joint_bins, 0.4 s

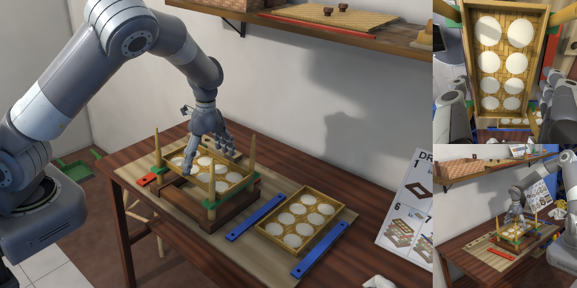R joints 56 40 58 110 -60 62 8, 559 -98 158, 2 -1 -100, 100 -3 2, 151, tips 0 -88 177, 30 86 179, 0 87 179, -30 87 179. Torso joints 752. Camera -133 -742 786, 64 56 -52, 66 -75 2

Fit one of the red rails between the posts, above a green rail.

117 132 130 83 126 171 92 202 128 136 128 128 116 128 128 116 128 128 116 128 128
